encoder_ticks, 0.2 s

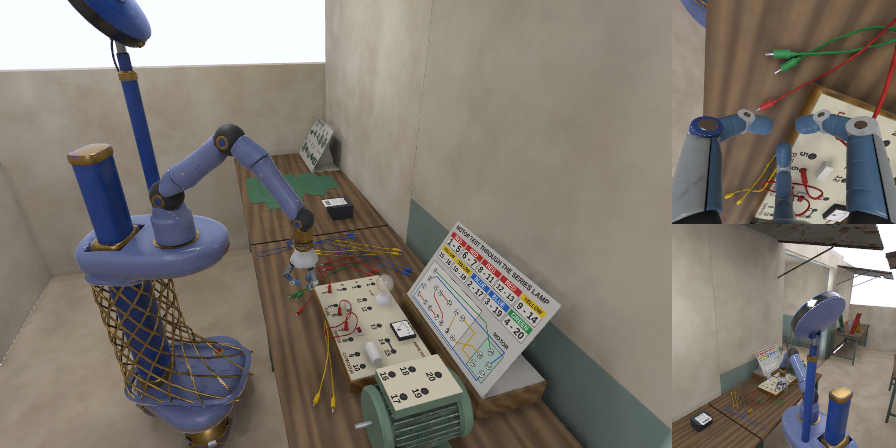R joints 10 45 -8 95 9 41 -30, 540 -132 101, -1 0 -100, 99 15 0, 29, tips 0 -22 133, 19 11 133, -19 11 133. Torso joints 585. Base. Camera 674 -1172 909, -3 88 -48, 100 3 1
2160,2563,1959,3130,2148,2510,1702,29,0,-22,133,19,11,133,-19,11,133,585,0,0,2048

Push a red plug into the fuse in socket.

2189,2607,1954,3135,2161,2463,1704,29,0,-22,133,19,11,133,-19,11,133,585,0,0,2048
